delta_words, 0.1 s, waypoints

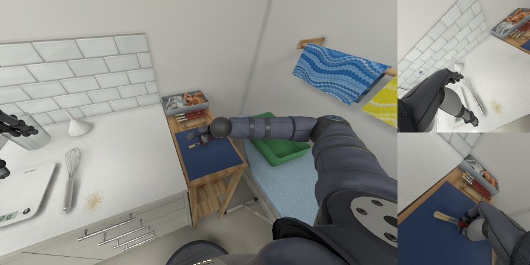R 25 516 431, 0 100 0, -33 0 94, 0, tips 15 41 124, 24 49 125, 6 49 125, -10 43 56, -22 42 51. L -392 240 184, 0 100 0, 34 0 -94, 96, tips 15 12 123, 21 -106 124, 4 -106 125, -13 -107 122, -28 -104 102. Base. Head -20 46. Camera 1441, 0 72 70, 100 0 0

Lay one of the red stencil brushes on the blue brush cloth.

R right 0 tipaway 0t500495500i500508501m500509500r500498504l501499505 L right 1 down 1 away 1 B500500501 E499500
